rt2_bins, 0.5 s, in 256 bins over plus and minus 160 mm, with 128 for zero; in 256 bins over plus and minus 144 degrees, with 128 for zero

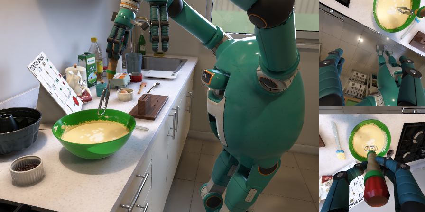R 533 99 329, 31 19 -93, 34 89 29, 14, tips 0 -16 144, 12 15 146, -12 17 146. L 424 279 400, 0 1 -100, 0 -100 -1, 126, tips 0 75 145, 12 -74 147, -12 -74 147. Base. Camera 522 978 497, -15 -92 -37, -99 15 2

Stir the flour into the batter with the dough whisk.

0 152 115 70 128 128 128 255 128 128 128 128 128 127 128 128 128 128 128 128 128 128 128 0 128 128 128 128 128 128 128 128 128 128 128 128
